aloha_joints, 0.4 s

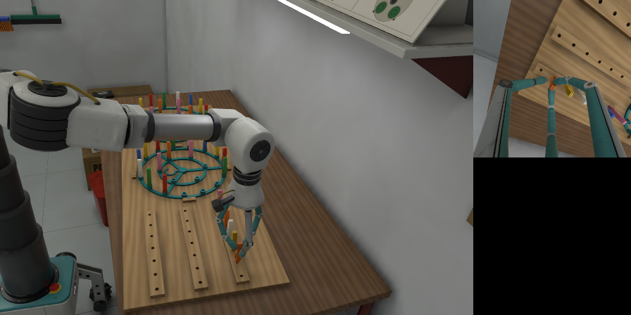R joints 78 50 -92 67 87 -77 -73, 648 -475 85, 0 0 -100, 0 100 0, 16, tips 0 -20 199, 10 4 198, -11 4 198. Torso joints 489. Base. Camera 436 -1111 769, 24 81 -54, 97 -24 7
[1.368, 0.880, -1.607, 1.174, 1.518, -1.340, -1.269, 0.09, 0.000, -0.020, 0.199, 0.010, 0.004, 0.198, -0.011, 0.004, 0.198, 0.489, 0.000, 0.000, 0.000]

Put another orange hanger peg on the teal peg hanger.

[1.483, 0.911, -1.590, 1.337, 1.533, -1.470, -1.144, 0.00, 0.000, -0.020, 0.199, 0.003, 0.003, 0.196, -0.005, 0.003, 0.197, 0.492, 0.000, 0.000, 0.000]
